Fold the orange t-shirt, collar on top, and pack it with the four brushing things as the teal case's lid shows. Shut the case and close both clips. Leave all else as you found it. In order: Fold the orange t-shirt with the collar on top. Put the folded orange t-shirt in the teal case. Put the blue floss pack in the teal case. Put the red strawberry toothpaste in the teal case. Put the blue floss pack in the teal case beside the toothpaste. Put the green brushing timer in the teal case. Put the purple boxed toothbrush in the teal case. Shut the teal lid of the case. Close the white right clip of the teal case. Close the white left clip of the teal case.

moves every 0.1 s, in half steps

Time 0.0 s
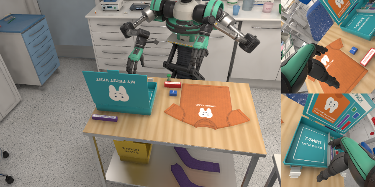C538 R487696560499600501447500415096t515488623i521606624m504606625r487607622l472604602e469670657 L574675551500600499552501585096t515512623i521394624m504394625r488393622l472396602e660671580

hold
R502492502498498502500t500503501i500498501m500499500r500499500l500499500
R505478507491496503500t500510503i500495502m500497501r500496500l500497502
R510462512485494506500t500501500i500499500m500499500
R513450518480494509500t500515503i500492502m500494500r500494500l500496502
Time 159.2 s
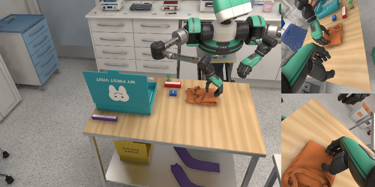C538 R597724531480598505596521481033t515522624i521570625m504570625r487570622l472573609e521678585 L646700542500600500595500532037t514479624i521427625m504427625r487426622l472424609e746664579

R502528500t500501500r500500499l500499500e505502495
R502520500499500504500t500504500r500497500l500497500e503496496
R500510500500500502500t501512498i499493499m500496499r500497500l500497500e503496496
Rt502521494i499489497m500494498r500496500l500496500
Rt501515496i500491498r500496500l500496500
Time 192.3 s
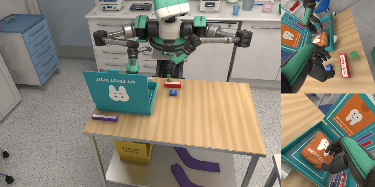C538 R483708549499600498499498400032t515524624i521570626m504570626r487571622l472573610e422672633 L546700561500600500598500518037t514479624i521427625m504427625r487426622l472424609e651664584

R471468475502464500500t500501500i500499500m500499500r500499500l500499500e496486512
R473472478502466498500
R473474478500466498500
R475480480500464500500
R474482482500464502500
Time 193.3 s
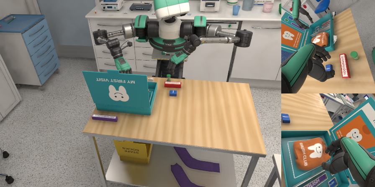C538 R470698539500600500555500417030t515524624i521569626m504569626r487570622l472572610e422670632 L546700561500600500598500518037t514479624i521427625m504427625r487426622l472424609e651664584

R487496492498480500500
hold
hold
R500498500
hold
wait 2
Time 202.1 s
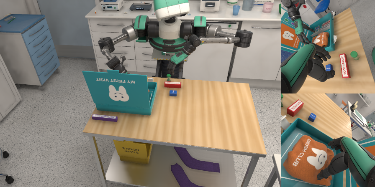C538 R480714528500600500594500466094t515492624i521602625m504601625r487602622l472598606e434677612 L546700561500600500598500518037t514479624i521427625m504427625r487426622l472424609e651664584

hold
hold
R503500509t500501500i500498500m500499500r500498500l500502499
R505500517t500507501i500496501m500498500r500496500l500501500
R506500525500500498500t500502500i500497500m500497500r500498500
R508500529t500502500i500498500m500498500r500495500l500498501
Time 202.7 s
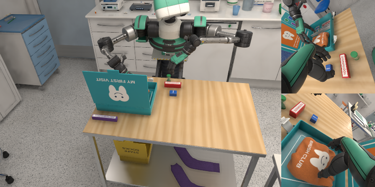C538 R481714532500600500594500466087t515496625i521598626m504599625r487599622l472599605e432677614 L546700561500600500598500518037t514479624i521427625m504427625r487426622l472424609e651664584

R507502531t500510502i500494501m500496501
R509502532498500498500t500503500i500497500m500495500r500496500
R508504529t500502499i500496500m500495500r500496500l500497502
R506506527t500497498m500496499r500495500l500496502
R505508521500498498500t500500499i500497499m500495500
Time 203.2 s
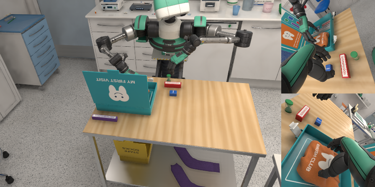C538 R483715539502600499594498466078t515500624i521593626m504593625r487592622l472594608e429679620 L546700561500600500598500518037t514479624i521427625m504427625r487426622l472424609e651664584

R504512517t500504500i500497500m500495500r500496500l500497501
R502520512t500506500i500496500l500497501
R500528510t500507500r500497500
R501532506t500515500i500492500m500496500
R501532504t500502500i500499500m500499500
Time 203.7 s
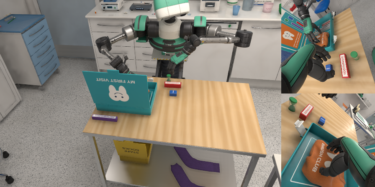C538 R484721541502600499594498467060t515511625i521585626m504587625r487588622l472590609e427681623 L546700561500600500598500518037t514479624i521427625m504427625r487426622l472424609e651664584

R502532502t500498500m500499500
R500530500
R500528500i500501500
R500528500
R500522500
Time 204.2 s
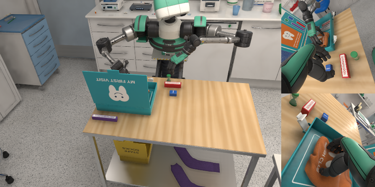C538 R484728541502600499594498467065t515507624i521587626m504587625r487587622l472590609e428683624 L546700561500600500598500518037t514479624i521427625m504427625r487426622l472424609e651664584

R500516500t500498500e500498502
R500510500r500501500
hold
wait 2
Rt500496500i500502500m500503501r500503500l500501500
R498506502t500495500m500504501r501504500
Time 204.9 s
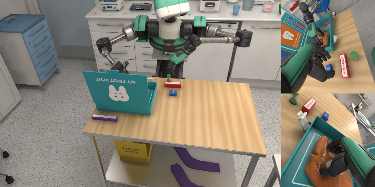C538 R484729541502600499594497467066t515507624i521587626m504587625r487588622l472591609e428683624 L546700561500600500598500518037t514479624i521427625m504427625r487426622l472424609e651664584

Rt500495500i500503500l500501500
Ri500502499m500503500r500503500
Rt500493499i500504499m500505499r500504500l500502499
hold
R498504502t500493499i499504500m500505500r500504500
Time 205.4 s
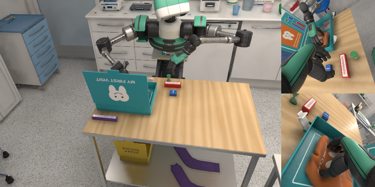C538 R484730541502600499594497467074t515503624i521592625m504592625r488592622l473591609e427683624 L546700561500600500598500518037t514479624i521427625m504427625r487426622l472424609e651664584

hold
Rt500492499i500503500m499504500r499504500l500505498
Rt501492500i500503500
R498504502t501491500i500504500m500504500r499504499l499505498
Rt501492499i500504500m500504500r499505499l499504498
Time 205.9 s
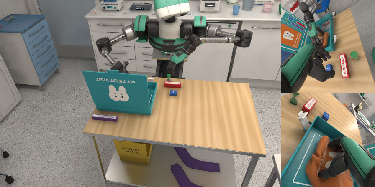C538 R484730542502600499594497467083t515498625i520596625m504596625r488596621l473593608e427683624 L546700561500600500598500518037t514479624i521427625m504427625r487426622l472424609e651664584

Rt501491499i501504500m500505501r499506499l499505498
R498504502t501492498i501504500m500505500r500506500
Rt501494499m500504500r500504500
R498504502r500502500l500502499
Rt501497500i500499500
Rt500507502i500497501m500499500r500495501l500497501
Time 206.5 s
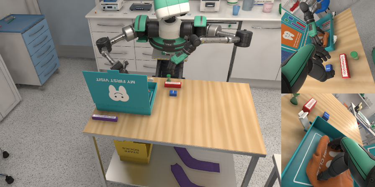C538 R483730542502600499594497467094t515491624i521601625m504601625r487602621l472598606e427683624 L546700561500600500598500518037t514479624i521427625m504427625r487426622l472424609e651664584

Rt500519503i500492502m500495501r500493501
Rt501529501i499487502m500492500r500493500
Rt501531500i499485502m500492501
Rt501522499m500494500r500497500
R500496500t500509498i500492499m500494500r500494500l500499500
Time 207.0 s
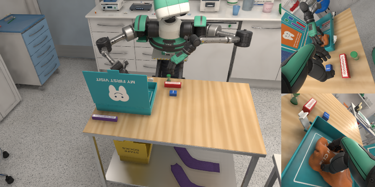C538 R483730542502600499594497467053t515522626i520587628m504592626r487594621l473592608e427683624 L546700561500600500598500518037t514479624i521427625m504427625r487426622l472424609e651664584

R500484502t500506497i500488497m501487499r500489500l500494501
R500466502502502502500t500500498i500491497r500485500l499489501
R500452500501502504500t500498500i500496499r500487500l500489500
R498444500501504504500t500493501i501503500m499500500r500495501l499497499
R496442501502510502500i501501500m500499500r500498500l499503499
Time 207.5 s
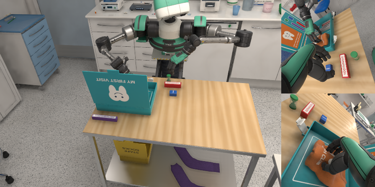C538 R483721542500600500594500466041t515523624i521577625m504580625r487578622l473578610e427680624 L546700561500600500598500518037t514479624i521427625m504427625r487426622l472424609e651664584

R487442504500518500500t500488500i500506500m500503500r500506500l499507499
R477446507500526500500t500494500i500500501m500500501r500502500l500508500
R466452511500528500500t500491500i500505500m500504500r500506500l501504500
R460456512500526500500t500498500i501500500m500499500r500501500l501501500
R462464510500522500500t500494500i500506500m500505500r500505500l500502499
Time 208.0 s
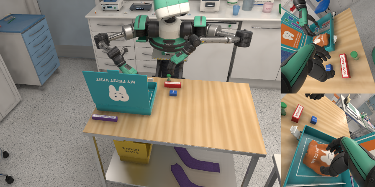C538 R477709544500600499585500448056t515511624i521582625m504583625r487583622l473586610e424676630 L546700561500600500598500518037t514479624i521427625m504427625r487426622l472424609e651664584

R468476509502518500500t500493500i500507500m500507500r500507500l500503499
R479486505m500507500r500506500e494486515
R490494502500504500500
hold
hold
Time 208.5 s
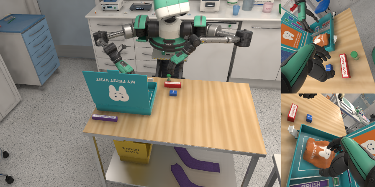C538 R472705545500600500581500441069t515505624i521589625m504589625r487589622l473589609e422673633 L546700561500600500598500518037t514479624i521427625m504427625r487426622l472424609e651664584

hold
R500498502t500502500i500499500r500499500l500502500 L490500498t501499500r500501500l500501500
R498498502t500504500i500497500m500497500r500498500l500499501 L476500496500502500500t501498500i500502500m500502500r500502500l500502500
R495500503498498498500t500505500m500499500r500497500 L462502494500504500500t501496500i500501500m500501500
R495502503t500512500i500494500m500496500r500494500l500494500 L453502493500506500500t501491499i500504500m500502500r500503500l500503500
